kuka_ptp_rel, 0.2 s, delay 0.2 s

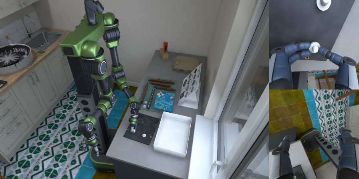R joints 100 -19 125 20 -96 100, 21 -494 195, -35 -1 -94, -89 32 33, 126, tips 0 -75 146, 12 74 147, -12 74 147. L joints -53 3 72 47 -46 111, 294 -182 32, -2 -15 -99, -12 -98 15, 16, tips 0 17 130, 12 -17 130, -12 -15 130. Torso joints 799. Base. Camera 491 -1180 1443, -12 73 -67, 99 14 -3

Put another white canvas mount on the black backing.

L: PTP_REL {A1 0.05, A2 0.26, A3 -1.11, A4 0.70, A5 0.52, A6 -0.99}
L: GRIP(1.3)
